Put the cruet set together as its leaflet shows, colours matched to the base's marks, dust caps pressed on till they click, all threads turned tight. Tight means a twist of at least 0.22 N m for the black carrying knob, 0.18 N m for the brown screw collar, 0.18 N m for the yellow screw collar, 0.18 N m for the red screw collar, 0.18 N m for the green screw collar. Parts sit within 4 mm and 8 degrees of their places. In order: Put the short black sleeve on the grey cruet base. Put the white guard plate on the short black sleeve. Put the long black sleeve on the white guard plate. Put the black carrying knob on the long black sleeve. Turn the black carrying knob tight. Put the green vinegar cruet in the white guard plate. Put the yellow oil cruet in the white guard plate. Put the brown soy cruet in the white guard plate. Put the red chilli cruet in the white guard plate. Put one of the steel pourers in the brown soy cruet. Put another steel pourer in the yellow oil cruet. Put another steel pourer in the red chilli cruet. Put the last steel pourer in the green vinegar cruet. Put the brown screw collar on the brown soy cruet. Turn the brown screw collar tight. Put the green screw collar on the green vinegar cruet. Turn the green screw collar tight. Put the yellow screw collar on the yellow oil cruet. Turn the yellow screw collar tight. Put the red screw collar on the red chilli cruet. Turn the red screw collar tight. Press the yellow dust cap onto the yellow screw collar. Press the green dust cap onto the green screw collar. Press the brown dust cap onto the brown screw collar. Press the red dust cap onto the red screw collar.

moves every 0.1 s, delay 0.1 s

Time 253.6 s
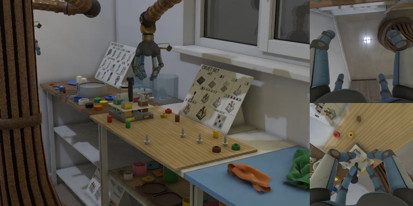C514 R493612820500600501413500451052t500464679i536500679m500536679r464500679e525493733 L308595920500600500595500468195t500610679i610500679m500390679r390500679e411532912

R525519455e500505462
R525519456e499503462
R525518456
R525519456
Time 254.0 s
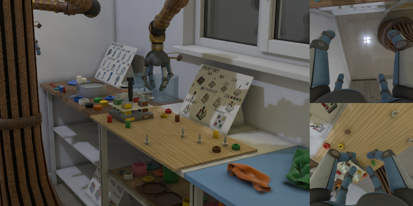C514 R506622799500600500413500451052t500464679i536500679m500536679r464500679e525495715 L308595920500600500595500468195t500610679i610500679m500390679r390500679e411532913

R525519456
R525519456e494503469
R525519456e494500472
R525520456e490512465
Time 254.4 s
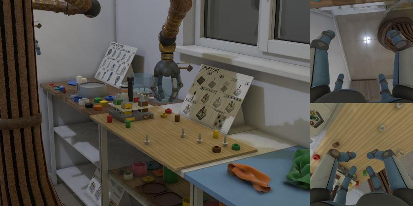C514 R517630780500600500413500451052t500464679i536500679m500536679r464500679e523496698 L308595920500600500595500468195t500610679i610500679m500390679r390500679e411532913

R524520456e486523461
R524521456e485521464
R523523459e483526467
R520524465e485526475
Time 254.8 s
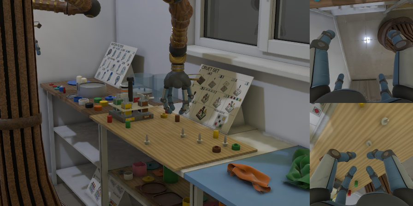C514 R528640760499600500413500451052t500464679i536500679m500536679r464500679e517503682 L308595920500600500595500468195t500610679i610500679m500390679r390500679e411532913

R514522475e491518488
R506518488e494518496
R500513498e494521498
R499506500e494517497
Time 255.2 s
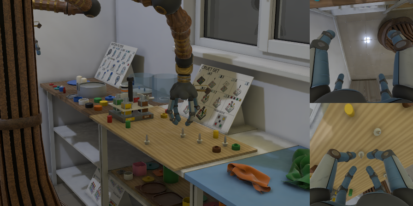C514 R533650752499600500413499451052t500464679i536500679m500536679r464500679e512512674 L308595920500600500595500468195t500610679i610500679m500390679r390500679e411532912

R499501500e496510498
R499500499e498506500
hold
hold
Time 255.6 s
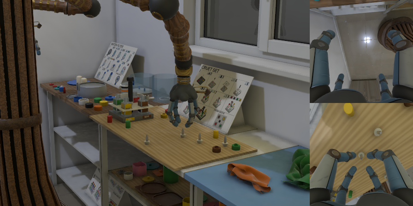C514 R533651752500600500413500451052t500464679i536500679m500536679r464500679e509517672 L308595920500600500595500468195t500610679i610500679m500390679r390500679e411532912

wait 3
R499499500
hold
R499499500
hold
hold
R499504500t500505500i495500500m500495500r505500500
R499510500t500511500i490500500m500489500r510500500
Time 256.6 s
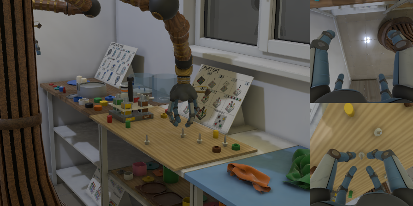C514 R533651752500600500413500451052t500464679i536500679m500536679r464500679e509517672 L308595920500600500595500468195t500610679i610500679m500390679r390500679e411532912

R499517499t500512500i489500500m500488500r511500500
R499520499t500507500m500492500
R498516500t500504498i493500497m500493497r507500497
R499510499t500502500i498500500m500498500r502500500
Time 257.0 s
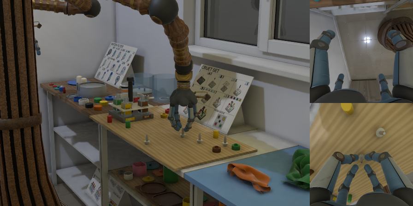C514 R533656752500600500413500451032t500475679i527500679m500526679r473500679e509522674 L308595920500600500595500468195t500610679i610500679m500390679r390500679e411532912

R499505499t500502499i498500499m500497498r502500499
Rt500507497i490500496m500490495r509500496
R500500500t500501501i500500501m500499501r500500501
Rt500501500i499500500m500499500r501500500
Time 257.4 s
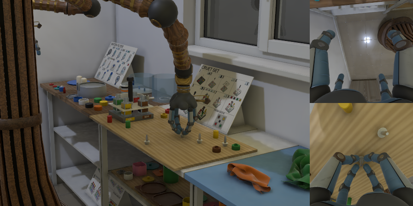C514 R533661752500600500413500451022t500479677i521500677m500520677r478500677e508524675 L308595920500600500595500468195t500610679i610500679m500390679r390500679e411532912

Rt500505498i493500497m500493497r508500497
Rt500499501i501500501m500501501r499500501
Rt500502499i496500498m500496498r504500498
R499499499t500499503i502500504m500503504r497500504
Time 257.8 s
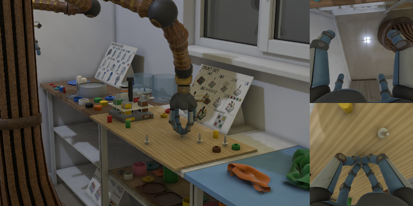C514 R533661752500600500413500451013t500483676i517500676m500516675r483500676e508524675 L308595920500600500595500468195t500610679i610500679m500390679r390500679e411532912

Rt500502501i500500502m500500502r500500502
Rt500502502i500500503m500500503
Rt500504501i496500501m500497501r504500501
Rt500505500i495500500m500496500r504500500
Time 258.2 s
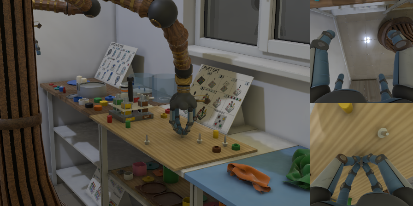C514 R533661752500600500413500451015t500483679i518500679m500517679r481500679e508524675 L308595920500600500595500468195t500610679i610500679m500390679r390500679e411532912

Rt500506500i494500499m500494500r505500500
Rt500506500i493500500m500494500r506500500
Rt500500499i499500500m500500499r505500500
Rr503500500
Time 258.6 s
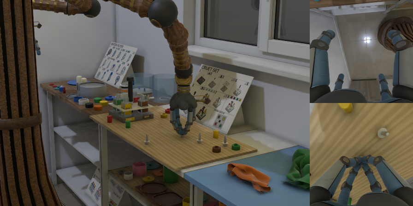C514 R533661752500600500413500451007t500488680i514500679m500514680r485500679e508524675 L308595920500600500595500468195t500610679i610500679m500390679r390500679e411532912

Rt500507496i493499495m500491495r506500496
Rt500511496i487500493m500487494r510500494
hold
Rt500508496r509500494
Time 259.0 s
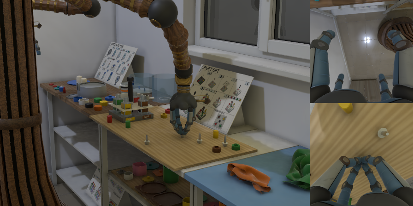C514 R533661752500600500413500451005t500489679i513500679m500514679r487500679e508524675 L308595920500600500595500468195t500610679i610500679m500390679r390500679e411532912

Rm501487494r510499494
Ri489499494
hold
hold
R499498500
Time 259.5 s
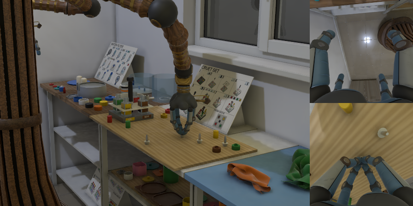C514 R533661752500600500413500451005t500489680i513500680m500513680r487500679e508524675 L308595920500600500595500468195t500610679i610500679m500390679r390500679e411532912

R499492500
R498486502
R491480513
R483476526
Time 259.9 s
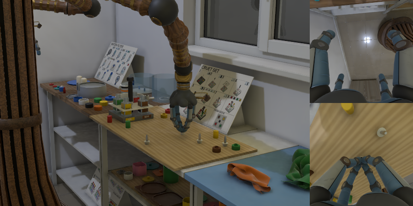C514 R533656753500600500413500451005t500489680i513500680m500513680r488500679e509522674 L308595920500600500595500468195t500610679i610500679m500390679r390500679e411532912

R478475535t500509495i488500493r510500494
R475476540i487500493m501487493r511501494
R473478542t500510495i486500492m501486492r512501493
R473479542t500511494i484500491m501484491r513500492e513497532
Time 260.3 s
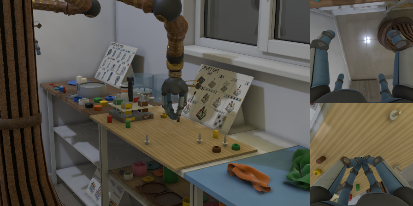C514 R523646769500600500413500451005t500489680i513500680m500513680r488500679e512520680 L308595920500600500595500468195t500610679i610500679m500390679r390500679e411532912

R473480542e512499534
R474479542
R472480542
R473480542
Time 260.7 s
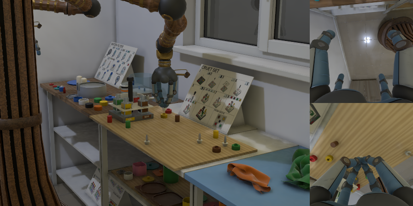C514 R512637788500600500413500451004t500489680i512500679m500513680r488500679e517519693 L308595920500600500595500468195t500610679i610500679m500390679r390500679e411532912

R473480542
R474480542
R473480542e505499544
R473481542
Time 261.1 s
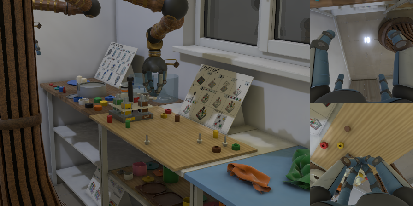C514 R500628808500600500413500451005t500489680i512500679m500513680r488500679e520520710 L308595920500600500595500468195t500610679i610500679m500390679r390500679e411532912

R474482542
R474485541
R478493533
R484501523
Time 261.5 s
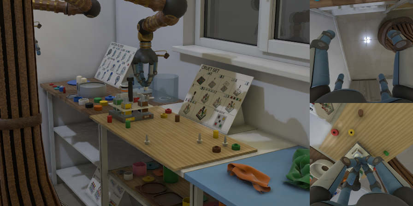C514 R489621827500600500413500451004t500489680i512500679m500513680r488500679e521520730 L308595920500600500595500468195t500610679i610500679m500390679r390500679e411532912

R492510511
R498516502e496508507
R500513498e498504503
R500506498e499502502
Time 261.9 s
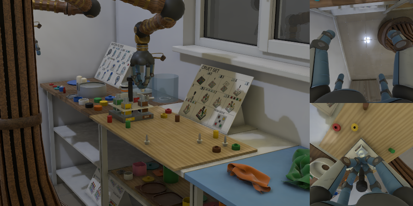C514 R486626831500600500413500451005t500489680i512500679m500513680r488500679e519524737 L308595920500600500595500468195t500610679i610500679m500390679r390500679e411532912

Re499502501
hold
hold
hold
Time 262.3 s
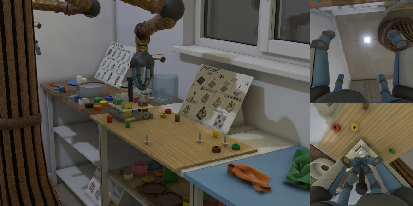C514 R486627831500600500413500451005t500489680i512500679m500513680r488500679e518524738 L308595920500600500595500468195t500610679i610500679m500390679r390500679e411532912

hold
hold
R500499498
R500500497
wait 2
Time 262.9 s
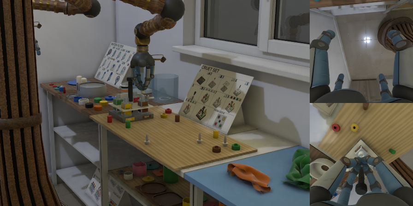C514 R486627831500600500413500451005t500489680i512500679m500513680r488500679e519524737 L308595920500600500595500468195t500610679i610500679m500390679r390500679e411532912

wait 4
R499500499
R499502499
R500504499
R500504499
R500504499m502484491r513501493
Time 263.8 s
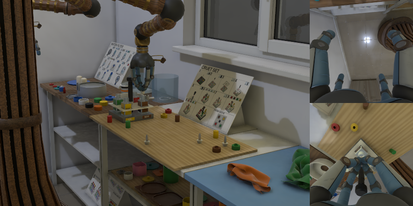C514 R486628831500600500413500451005t500489680i512500679m500513680r488500679e518525737 L308595920500600500595500468195t500610679i610500679m500390679r390500679e411532912

R500504498
R500504498
R499503499
R499503499
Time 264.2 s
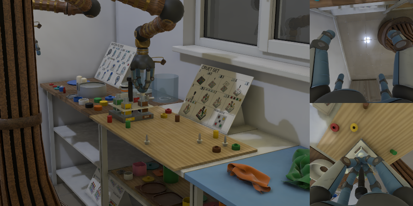C514 R486631831500600500413500451005t500489680i512500680m500513680r488500679e518526737 L308595920500600500595500468195t500610679i610500679m500390679r390500679e411532912

R500504498
R500505498
R500504499
R499504499
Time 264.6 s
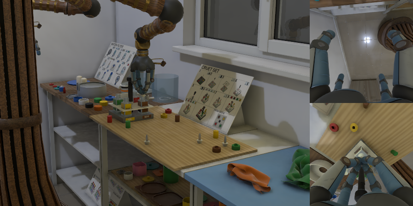C514 R486633831500600500413500451005t500489680i512500680m500513680r488500679e517527738 L308595920500600500595500468195t500610679i610500679m500390679r390500679e411532912

R499504498
R499503498
hold
hold
